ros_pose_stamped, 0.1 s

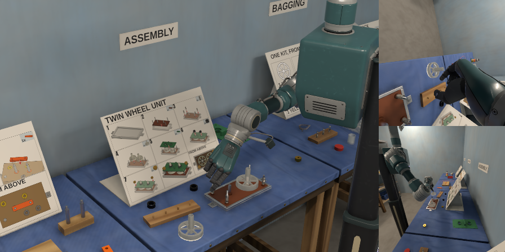R 332 105 119, 41 11 -90, -27 96 -1, 16, tips 15 25 125, 15 69 126, 6 43 74, -10 40 66, -21 39 59. Base. Camera -258 1300 980, 44 -78 -45, -87 -50 1
pose: {position: {x: 0.3323, y: 0.1045, z: 0.1192}, orientation: {x: -0.135, y: 0.966, z: 0.027, w: 0.218}}
gripper: {position: 0.0159}
thumb: {thumb_x: 0.0153, thumb_y: 0.0252, thumb_z: 0.1246}
index: {index_x: 0.0150, index_y: 0.0689, index_z: 0.1257}
middle: {middle_x: 0.0064, middle_y: 0.0434, middle_z: 0.0739}
ring: {ring_x: -0.0102, ring_y: 0.0399, ring_z: 0.0659}
little: {little_x: -0.0212, little_y: 0.0389, little_z: 0.0595}
base: {forward: 0.0000, left: 0.0000, turn_left: 0.000}

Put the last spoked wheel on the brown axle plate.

pose: {position: {x: 0.3420, y: 0.1625, z: 0.1157}, orientation: {x: -0.152, y: 0.969, z: 0.029, w: 0.194}}
gripper: {position: 0.0162}
thumb: {thumb_x: 0.0152, thumb_y: 0.0252, thumb_z: 0.1246}
index: {index_x: 0.0148, index_y: 0.0685, index_z: 0.1257}
middle: {middle_x: 0.0064, middle_y: 0.0435, middle_z: 0.0741}
ring: {ring_x: -0.0102, ring_y: 0.0398, ring_z: 0.0659}
little: {little_x: -0.0209, little_y: 0.0389, little_z: 0.0595}
base: {forward: -0.0001, left: 0.0001, turn_left: 0.000}
